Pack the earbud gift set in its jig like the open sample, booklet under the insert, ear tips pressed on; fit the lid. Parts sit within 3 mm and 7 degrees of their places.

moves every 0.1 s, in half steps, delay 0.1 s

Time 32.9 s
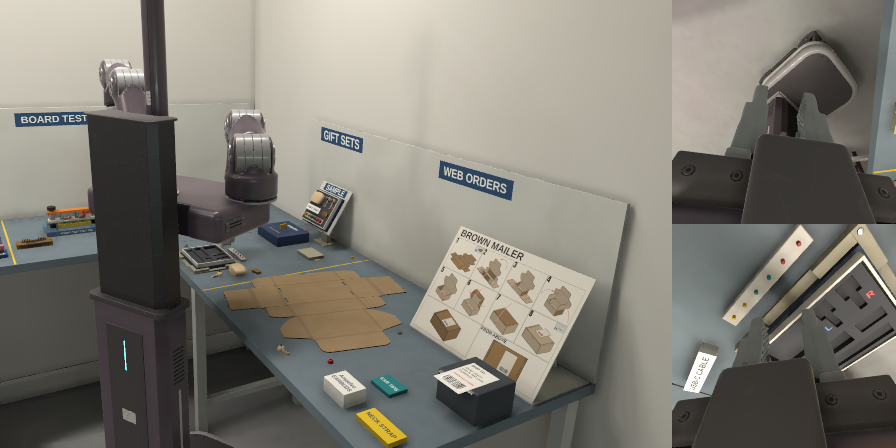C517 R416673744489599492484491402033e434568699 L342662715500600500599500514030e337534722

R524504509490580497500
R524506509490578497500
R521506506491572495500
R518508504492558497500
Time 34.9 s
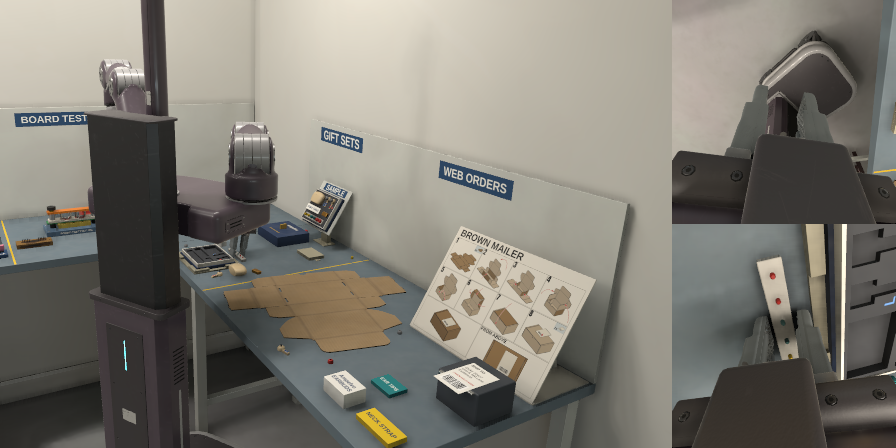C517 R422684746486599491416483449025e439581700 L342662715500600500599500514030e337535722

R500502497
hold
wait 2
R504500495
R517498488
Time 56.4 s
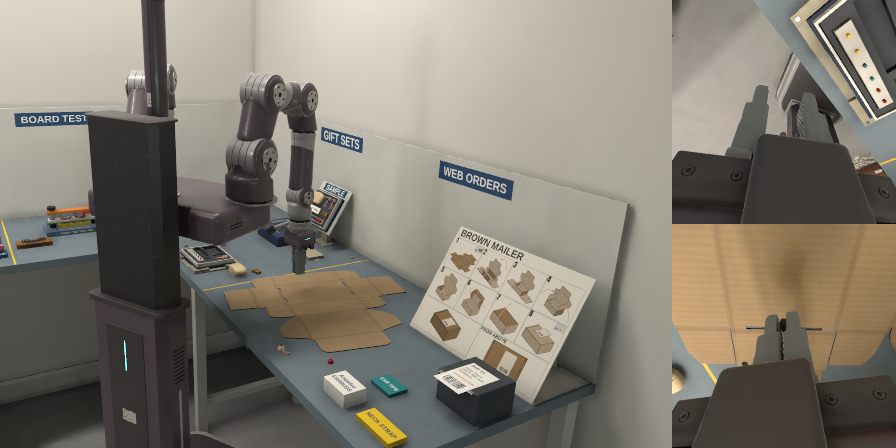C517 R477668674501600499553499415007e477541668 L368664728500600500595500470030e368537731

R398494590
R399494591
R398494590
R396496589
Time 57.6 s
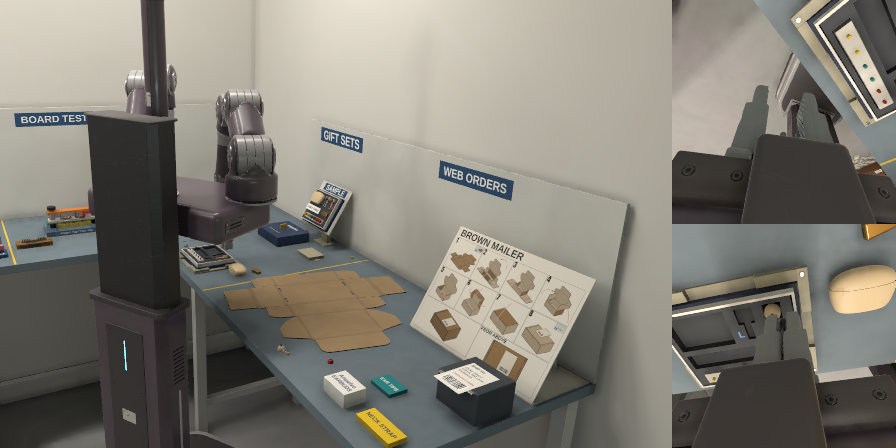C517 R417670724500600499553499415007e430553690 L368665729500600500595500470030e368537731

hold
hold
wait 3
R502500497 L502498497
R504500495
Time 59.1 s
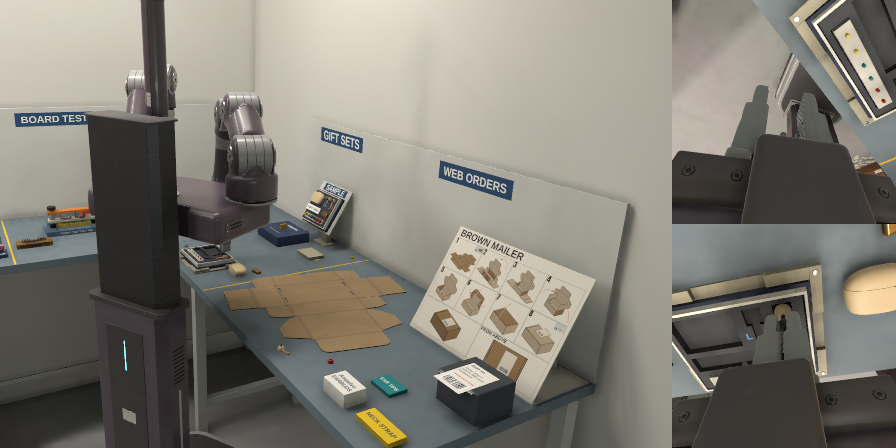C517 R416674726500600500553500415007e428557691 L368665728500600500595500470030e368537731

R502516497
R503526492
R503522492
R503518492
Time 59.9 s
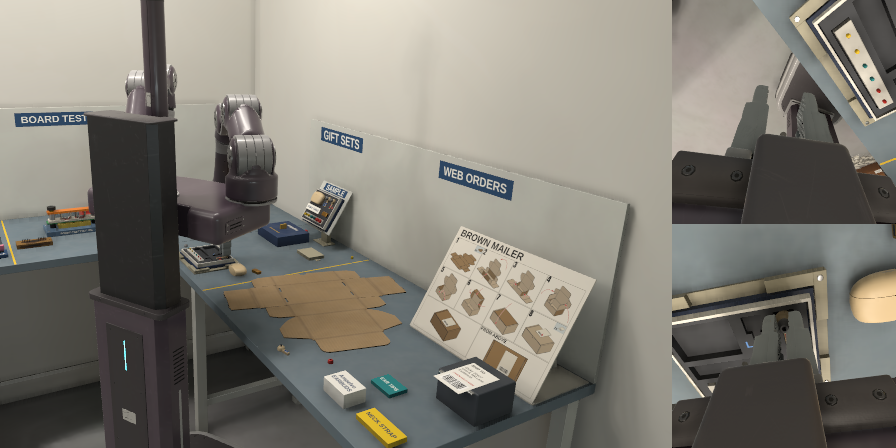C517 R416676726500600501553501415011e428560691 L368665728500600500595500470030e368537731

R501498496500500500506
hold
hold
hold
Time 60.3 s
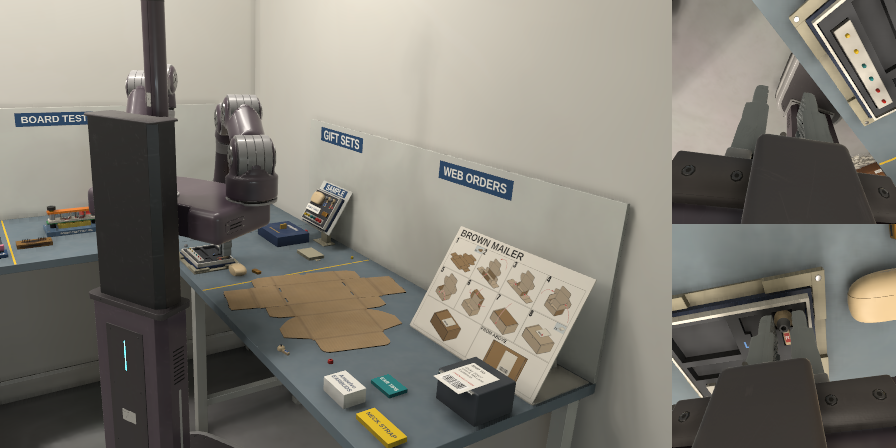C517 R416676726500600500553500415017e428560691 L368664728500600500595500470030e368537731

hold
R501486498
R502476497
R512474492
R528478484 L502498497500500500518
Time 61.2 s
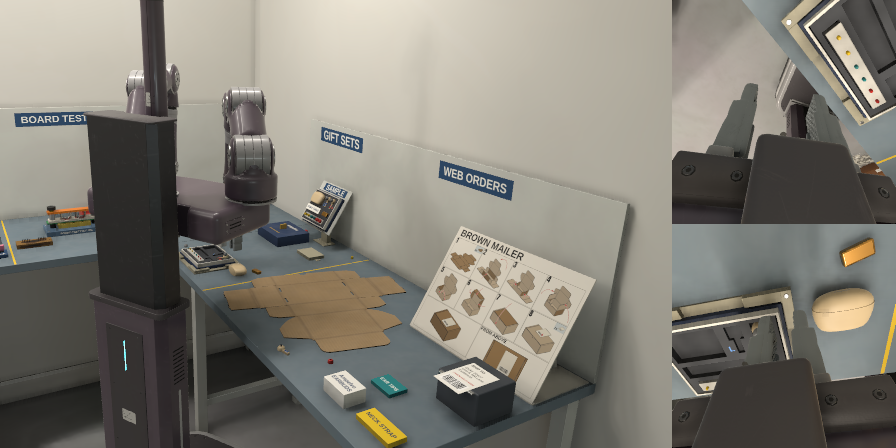C517 R428669720500600501553501415032e436550689 L371664729500600500595500467048e372536730

R623492442 L609490507501524498500
R623494442 L617498501501526498500
R620496442 L620506491500526500500
R620498442 L619512482500528500500
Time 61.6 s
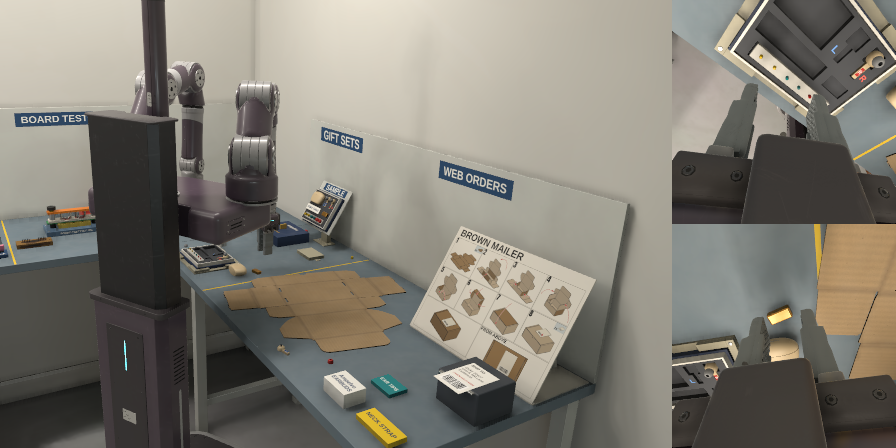C517 R454667708500600501553501415032e454544686 L393662731500600500588500452048e391534726

R621498441 L615518471501526498500
R623500442498502499500 L614522463501522498500
R623500442 L610524455501518498500
R623502442 L607526449501512498500
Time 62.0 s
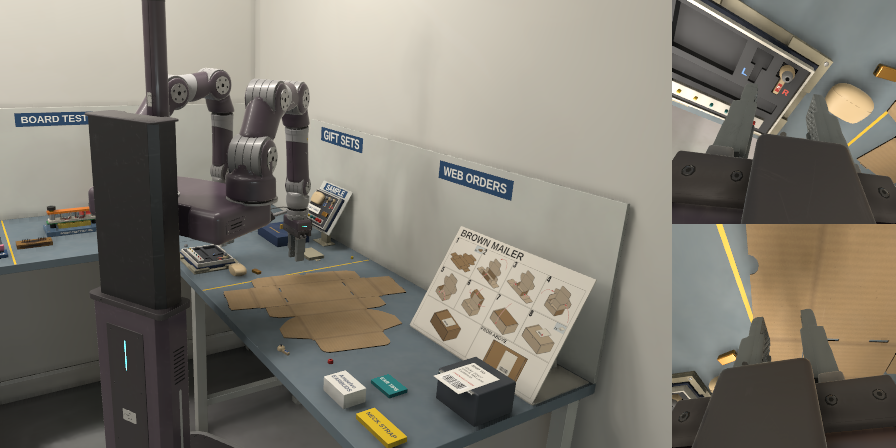C517 R479667696500600501552501415032e474542681 L419666725500600500577500437048e412539718

R623502442 L598528445
R621502441 L585528445
R620504442 L558520456
R622504443 L534512471
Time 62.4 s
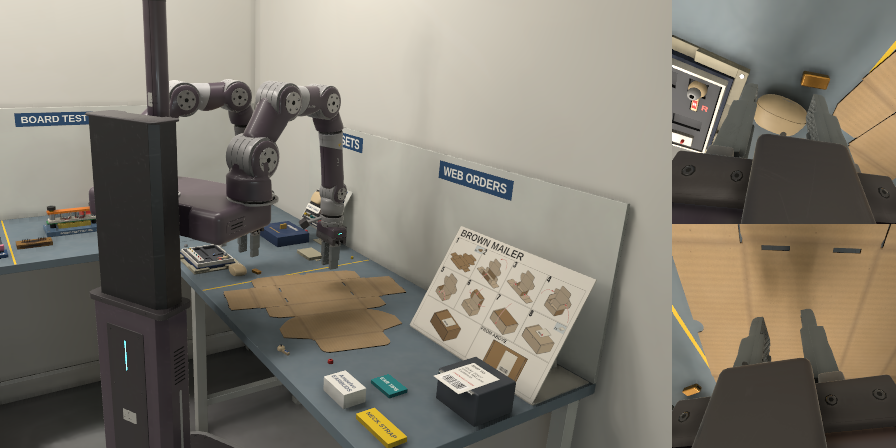C517 R505668684499600501552501415032e494543670 L439672714500600500574500433048e428546706

R620506442 L514506486
R620506442
R620506442 L498500499
R620508442
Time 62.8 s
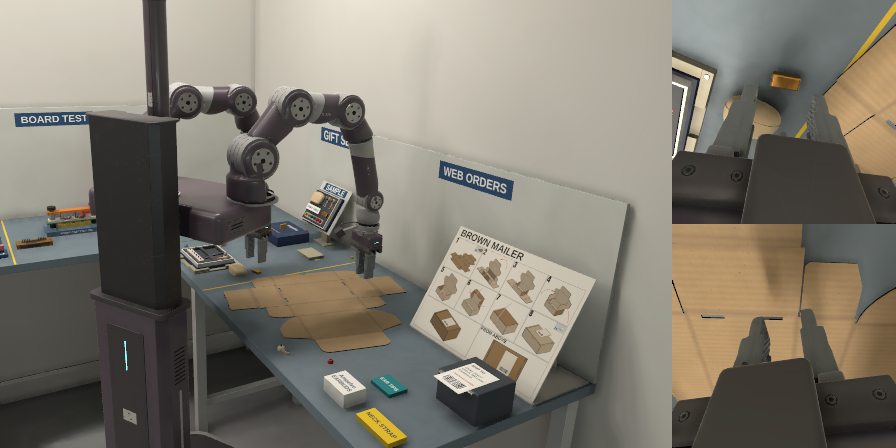C517 R531669672499600501552501415032e509547658 L444674710500600500574500433048e431548703

R620510442
R620510442
R612512446
R598512450
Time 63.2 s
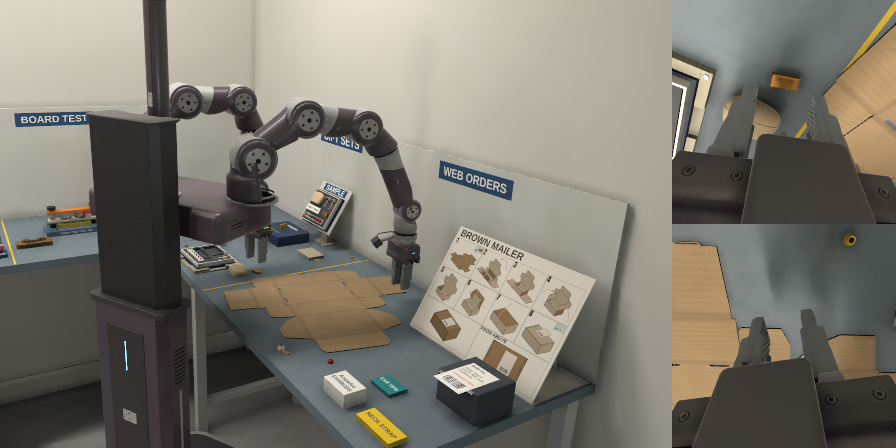C517 R557672660499600501552501415032e521556647 L444674710501600500574500433048e431548703

R573510463
R544506476
R520502491
hold
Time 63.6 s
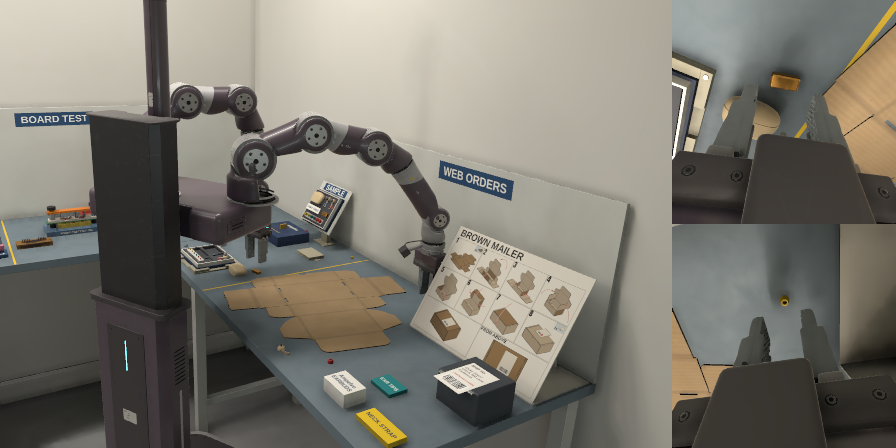C517 R573675653499600501552501415032e526567641 L444674710501600500574500433048e431548703

R498498499498500499500
R497498500
hold
hold
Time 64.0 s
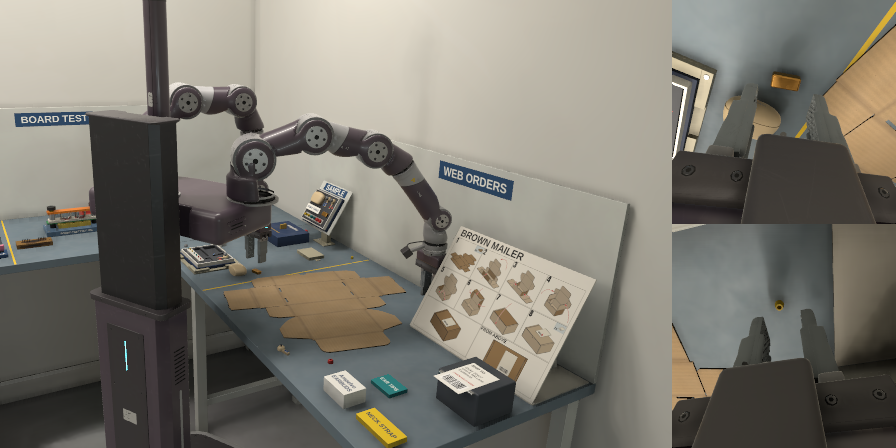C517 R574675652500600500552500415032e527568641 L444674710501600500574500433048e431548703

hold
R496496499 L497498500
L496498502
hold
R497496500
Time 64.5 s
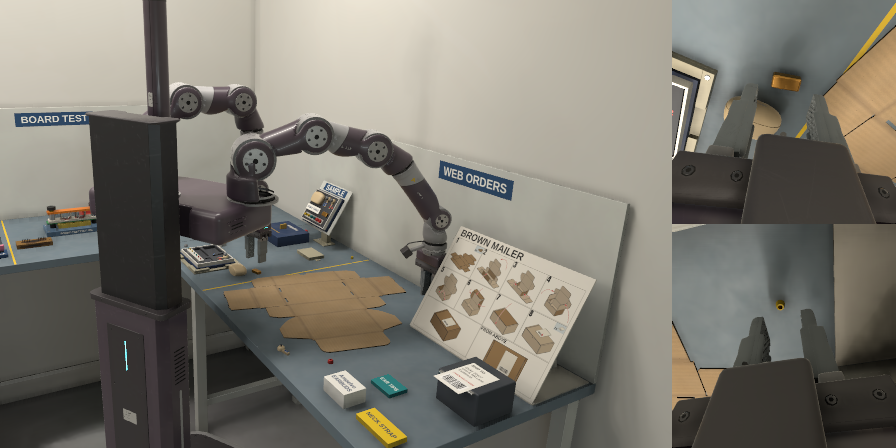C517 R574675652500600500552500415032e526567641 L444674710501600500574500433048e431548703

hold
hold
R498524503500500500485 L500526497499500502491
R499548507 L502550497
R501546506 L504546498
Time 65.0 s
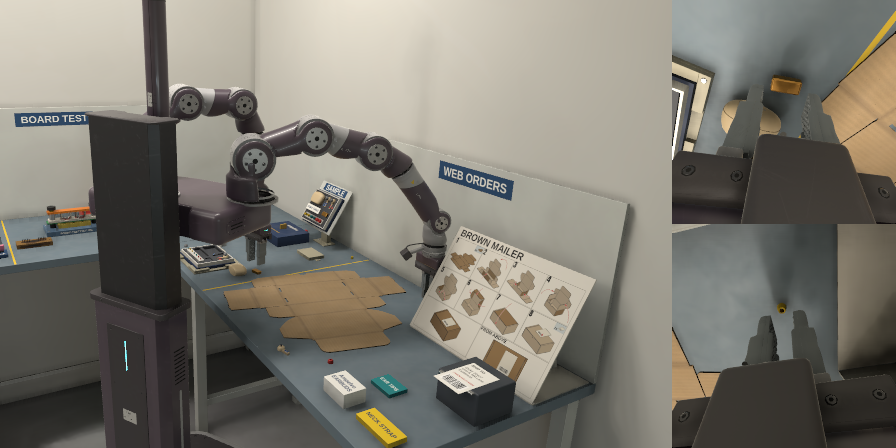C517 R574678653500600500552500415017e527569641 L444678710500600500574500433039e431550703

R500526503 L500528500
R496512499 L496514499
R494504498 L496506499
R497502498 L497502498
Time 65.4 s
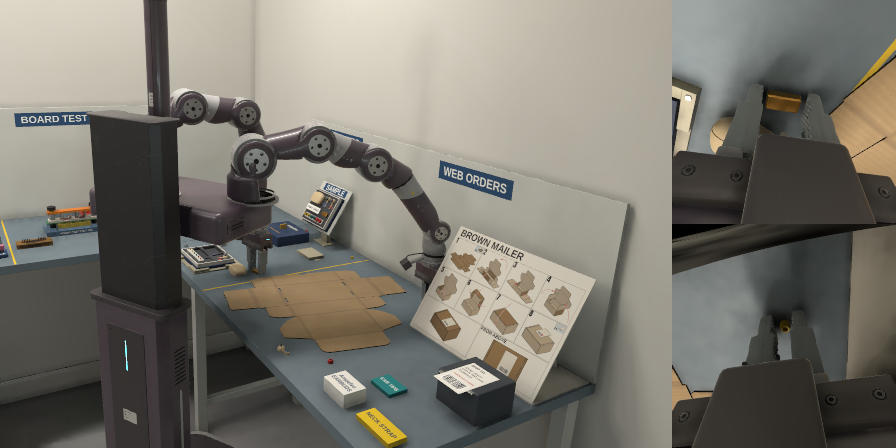C517 R574684654500600500552500415017e527577642 L445684710500600500574500433039e433557704

L498500499
hold
L497498500500502500485
R497496500
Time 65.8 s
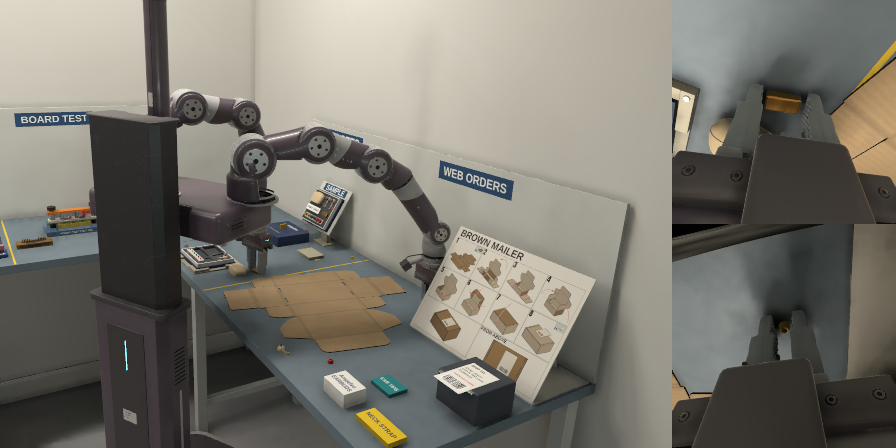C517 R574685654500600500552500415017e527577641 L445684710500600500574500433039e433558704

hold
L498500499
hold
hold
L498488499
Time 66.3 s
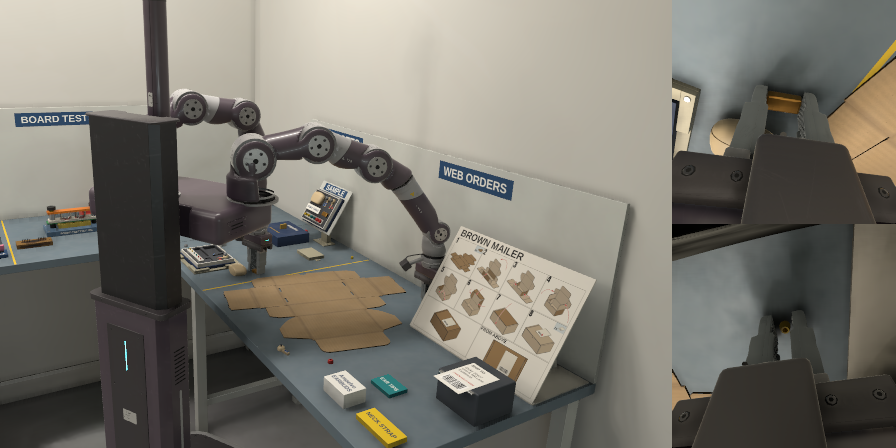C517 R574685654500600500552500415017e527577642 L445684710500600500573500432031e433558704

L496476499
L489468501500502500500
L479466504500508500500
L449460513500516500500
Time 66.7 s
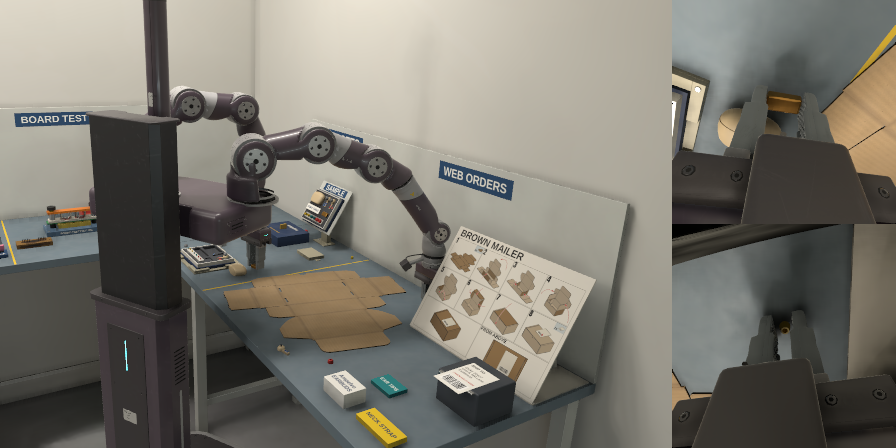C517 R574685654500600500552500415017e527577642 L443679710500600500572500431031e432554704

L415456520500522500500
L392464527500526500500
L381478528499526502500
L382494529499520502500
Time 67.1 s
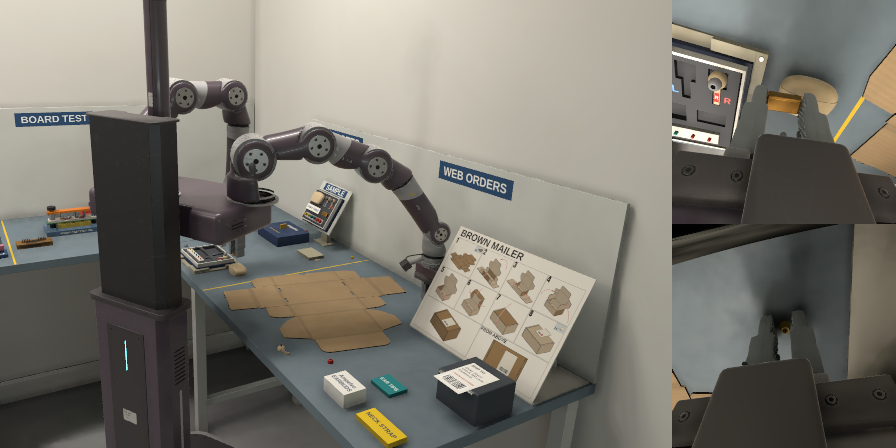C517 R574685654500600500552500415017e527577642 L425671715501600500560499420031e422544710

L395504526502512501500
L424512519502506501500
L453514511
L478510503
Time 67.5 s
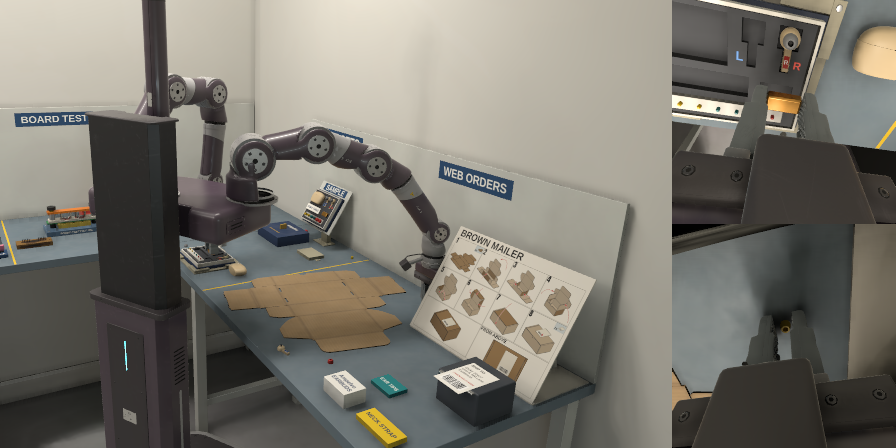C517 R574684654500600500552500415017e527578641 L406673720501600499553499415031e406545720

hold
hold
L497498500
L496500502501500498500
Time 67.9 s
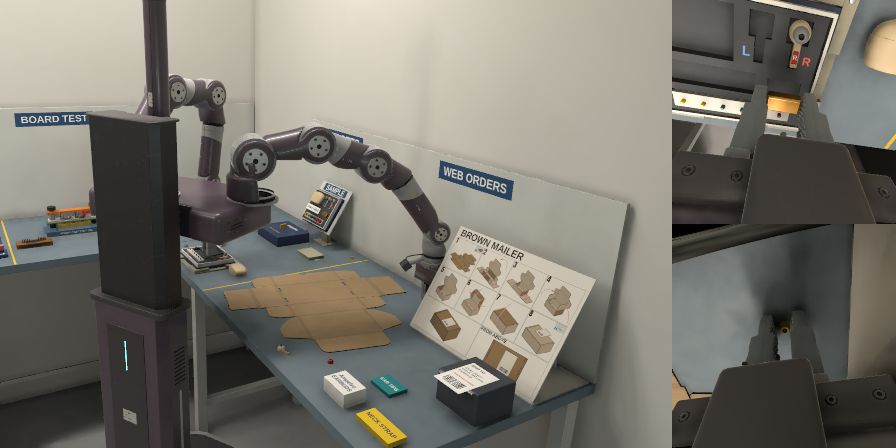C517 R574685654500600500552500415017e527578641 L404674720500600500553500415031e405546722

L498510503509500489500
L499520502513498480500
L498518499510498485500
L498512499503500492500
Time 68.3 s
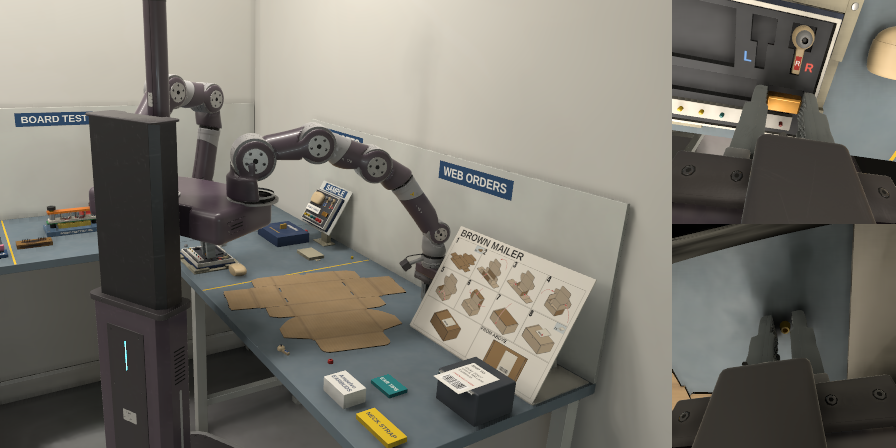C517 R574685654500600500552500415017e527578642 L404677720509599506554500416031e403549723

L497508498
L494504498499500502500
L496504499493500512500
L500504500488500521500
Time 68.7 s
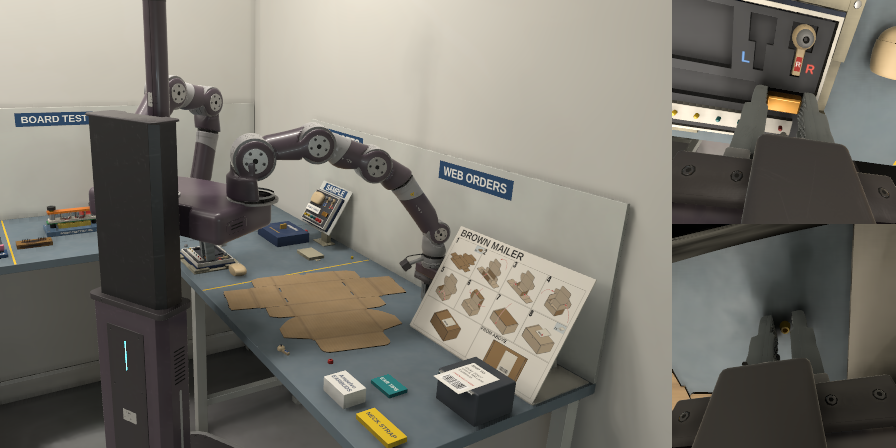C517 R574685654500600500552500415017e527578641 L404678720509599505553500415031e402551724

L501500498490500515500
hold
hold
hold
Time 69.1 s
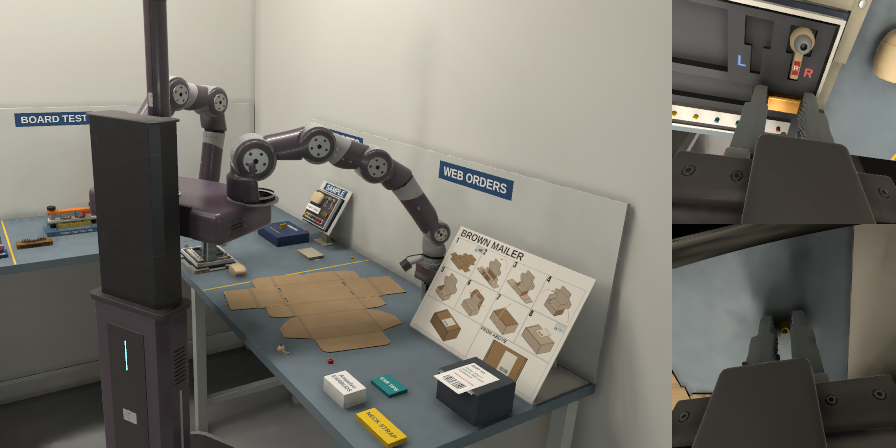C517 R574685654500600500552500415017e527578642 L404679720499600500553500415031e406551723

hold
R498496499500500500490 L500500500500500500510
L500500500500500500504
hold
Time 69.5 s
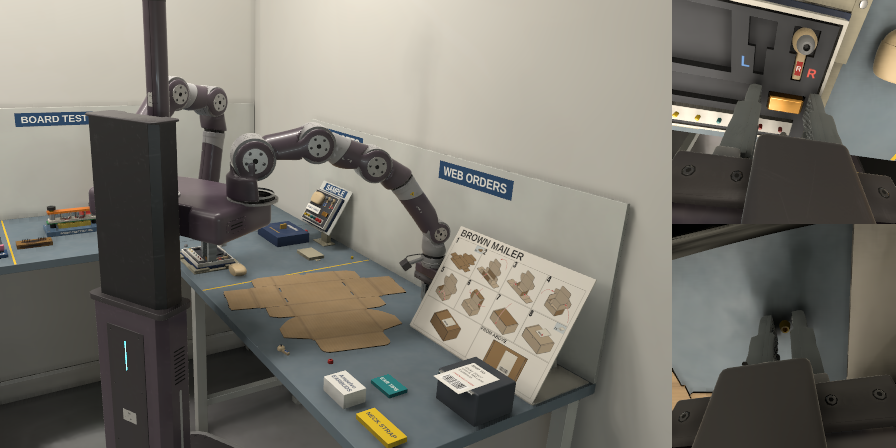C517 R574684654500600500552500415009e527577642 L404679720500600500553500415041e406551723

R497498500
L497496500
L497486500
R498496499 L496476499500498500500
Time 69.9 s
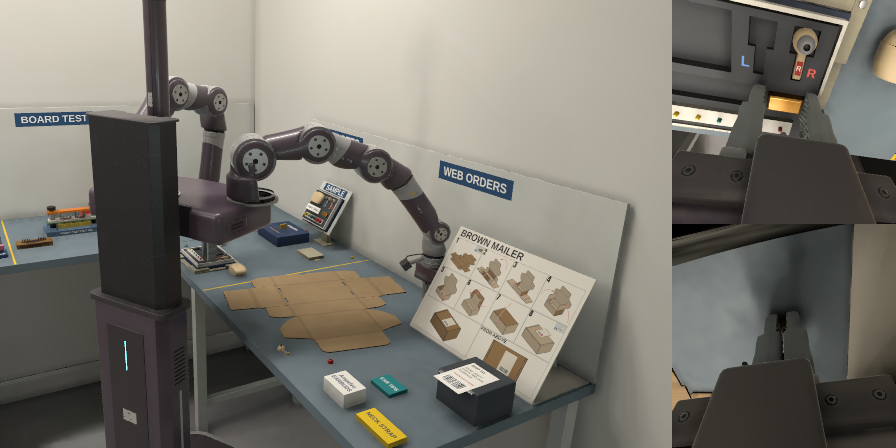C517 R574684654500600500552500415007e527577642 L404678720500600500553500415035e406551723

R497486498 L490472500500490500500
R496476499 L478468505501482498500
R483472505500496500500 L449460519500464500500
R469474514500488500500 L420454531500446500500
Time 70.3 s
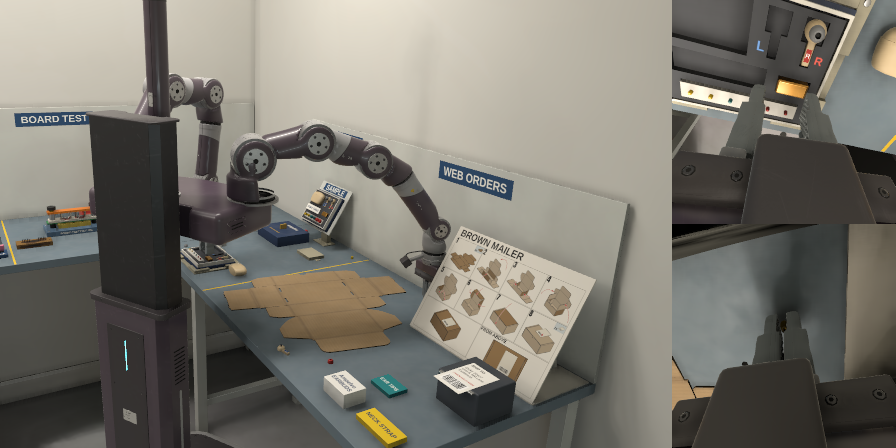C517 R574682654500600500553500415007e527575641 L401672721500600500562500421035e403545722

R439472525500478500500 L397458536500436500500
R409470537500470500500 L381464533500432500500
R390470545500464500500 L375472518500430500500
R382476549500460500500 L373480499499430502500
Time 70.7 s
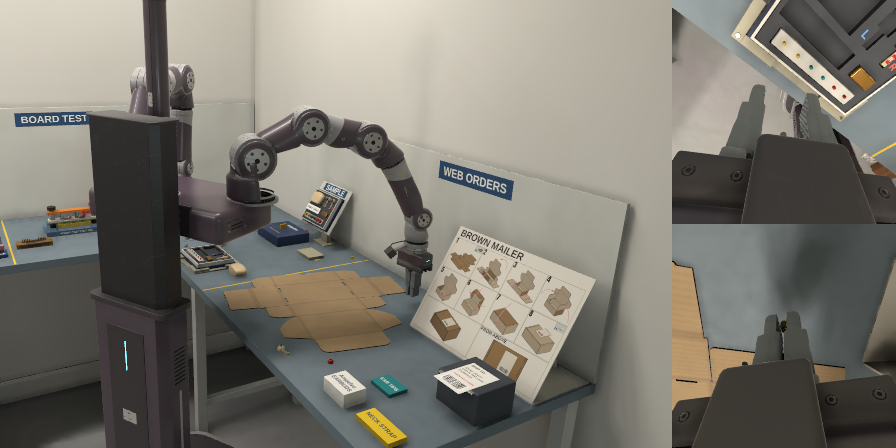C517 R559676660501600500567500426007e523563646 L379663729501600500591499459035e381536726

R378482551500458503500 L374488479500432503500
R375484551500458503500 L378494464500438503500
R375486551500460503500 L387504456500456503500
R375488551502460501500 L400512459500472503500
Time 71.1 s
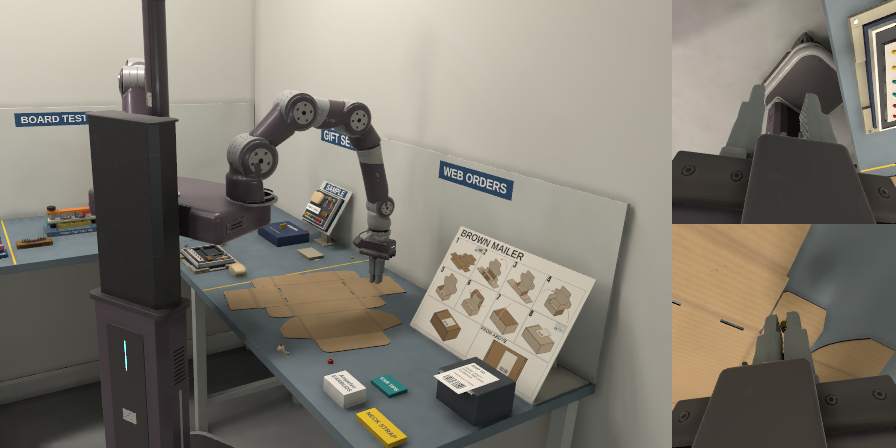C517 R533672671501600500586499449007e512551656 L352661724501600500600499504035e355533724

R374490553502458501500 L426516471
R375492551499458502500 L454514487499496502500
R376494553499458502500 L478508495
R376494553500460503500
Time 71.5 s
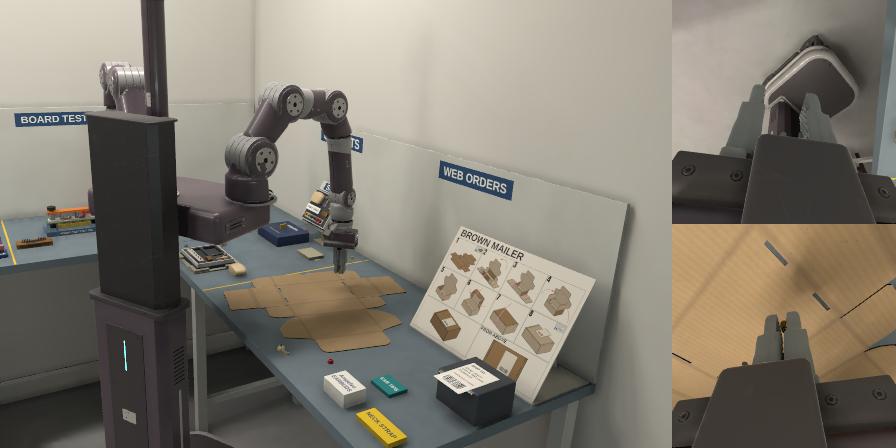C517 R507670682501600499598499478007e497545669 L338664719500600500599500513035e339536719

R375494551500460503500 L500498500502500501500
R373494550500458503500 L501498498
R373496550502458501500
R373496550502460501500
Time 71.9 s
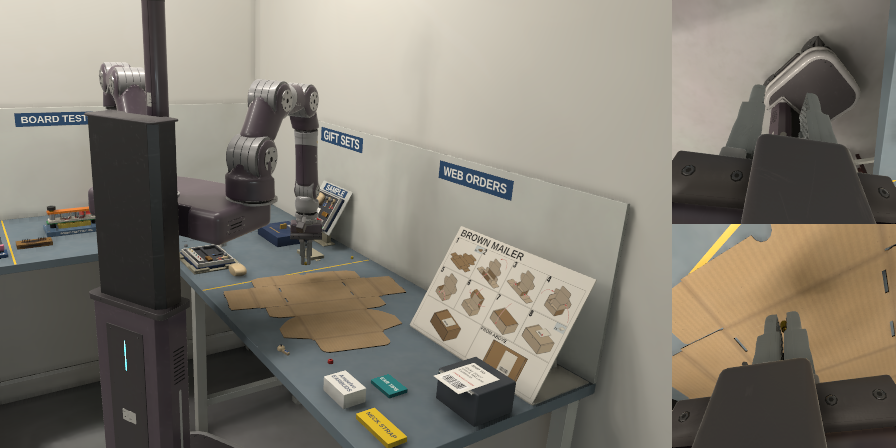C517 R480668694501600499600499508007e477543680 L338664720500600500599500513035e338537719

R373498550500460503500
R373498550500460503500
R373500550500460503500
R375500548500464503500
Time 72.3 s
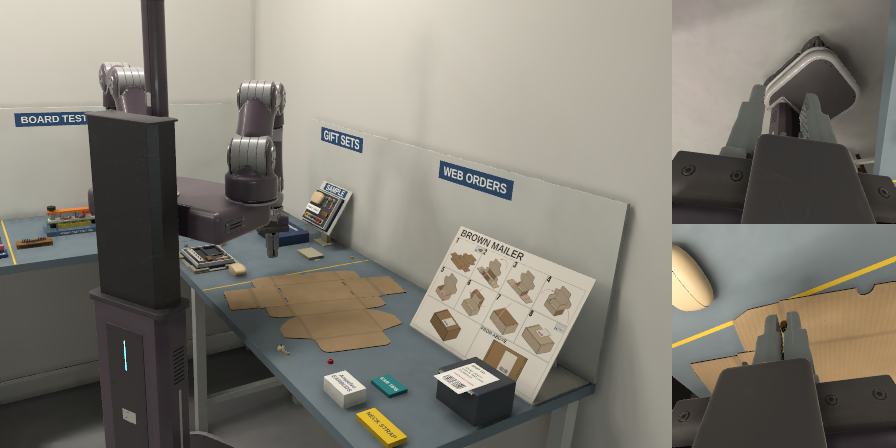C517 R454668705502600499593499537007e456543686 L338664720500600500599500513035e338537719

R373500550500474503500
R373500550500484503500
R373502550
R375504551503498502500
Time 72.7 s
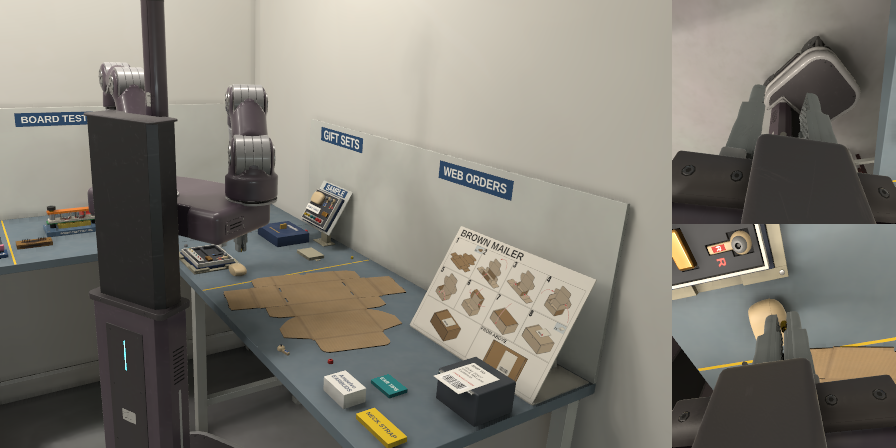C517 R427669716501600499585499552007e437547688 L338664720500600500599500513035e338537719

R376504550
R376506550
R383508547
R397510543
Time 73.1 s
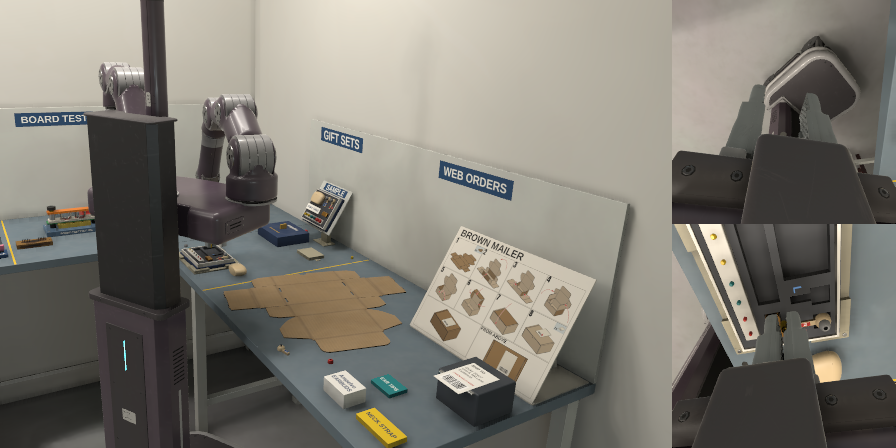C517 R401670727501600500585499553007e421556689 L338664720500600500599500513035e338536719

R425508530
R454506517
R478502508
R493500502
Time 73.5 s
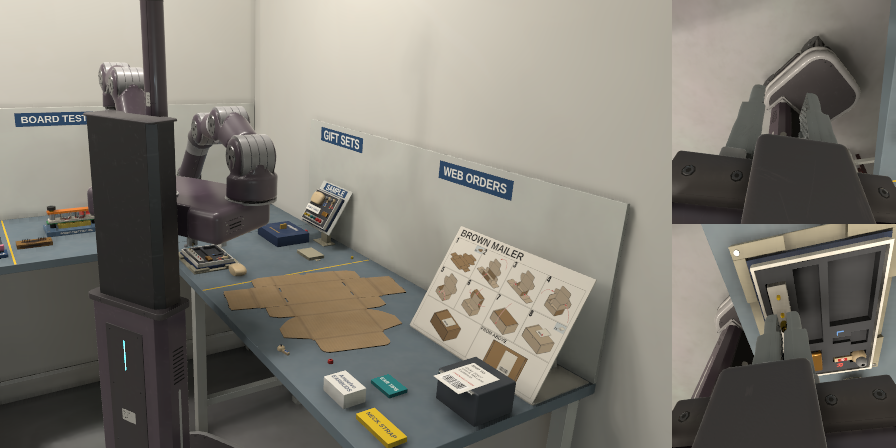C517 R387672733501600499585500553007e413567689 L338664720500600500599500513035e338536719

hold
hold
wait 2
R502498497 L502498497
hold
